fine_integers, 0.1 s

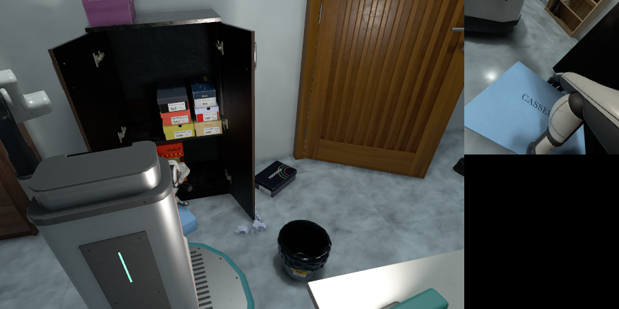R 679 -34 74, 2 -4 -100, -37 93 -5, 136, tips 21 -45 155, 30 173 159, 6 173 161, -18 173 156, -40 168 130. Base. Camera -599 -133 1315, 81 -19 -56, -26 -97 -5
67896,-3430,7408,-5956,30717,-745,13630,2113,-4481,15522,3007,17321,15941,567,17338,16063,-1783,17281,15643,-4044,16755,12979,0,0,0

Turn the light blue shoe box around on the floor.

67847,-3379,7348,-5967,30724,-717,13596,2105,-4593,15358,3007,16775,16436,567,16840,16558,-1783,16799,16030,-4001,16319,13366,13,-8,1
